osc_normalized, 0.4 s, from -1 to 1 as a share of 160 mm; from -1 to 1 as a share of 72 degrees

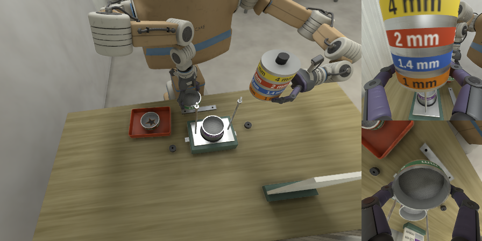R 280 -62 171, 10 7 -99, -57 82 0, 92, tips 0 -55 146, 0 53 147. L 443 156 350, -5 -100 0, -100 5 0, 91, tips 0 56 146, 0 -52 147. Base. Camera 720 -190 774, -49 8 -87, 27 96 -6

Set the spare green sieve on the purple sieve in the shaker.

[0.132, 0.413, 0.002, 0.010, -0.010, 0.128, -0.22, 0.000, 0.000, 0.000, 0.000, 0.000, 0.000, 0.000, 0.000, 0.000, 0.000, 0.000, 0.000, -0.21, 0.000, 0.000, 0.000, 0.000, 0.000, 0.000, 0.000, 0.000, 0.000]
